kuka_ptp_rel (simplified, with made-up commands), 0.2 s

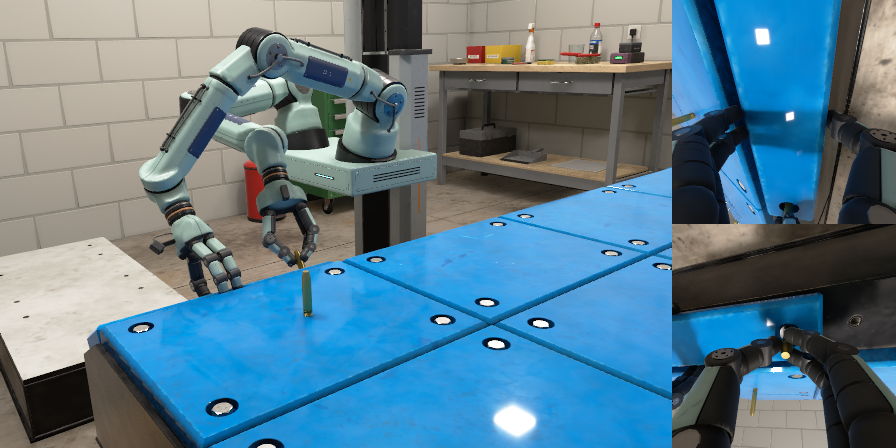R joints -12 97 61 84 87 -55 134, 467 415 47, 12 57 -81, -97 24 3, 2, tips 0 -14 177, 15 9 177, -15 12 178. L joints 1 65 -11 75 -79 71 108, 665 432 12, -10 62 -78, -1 -79 -62, 103, tips 0 64 177, 15 -63 178, -15 -61 177. Torso joints 303. Camera 1140 1493 483, -56 -78 -28, -80 59 -3

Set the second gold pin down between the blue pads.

R: PTP_REL {A1 -0.44, A2 -0.70, A3 -0.74, A4 -0.04, A5 0.46, A6 1.01, A7 -18.03}
R: GRIP(0.0)
L: PTP_REL {A1 -0.04, A2 -0.13, A3 0.00, A4 0.05, A5 0.03, A6 0.06, A7 -0.10}
L: GRIP(88.0)
SET_torso({t1 -1.3})
